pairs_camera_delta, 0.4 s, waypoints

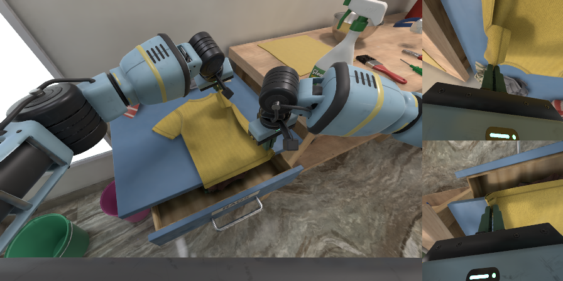R 172 14 497, 18 54 82, -89 44 -10, 5. L 25 -194 592, 18 4 98, -92 35 16, 3. Base. Head 0 52. Camera 568, 0 -62 -79

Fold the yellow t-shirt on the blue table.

R: position x=-8 y=+9 z=+4 rotation rx=+2.3 ry=+4.3 rz=-3.4 grip=+2 | L: position x=-20 y=+22 z=+15 rotation rx=-1.9 ry=+3.0 rz=-2.4 grip=-3
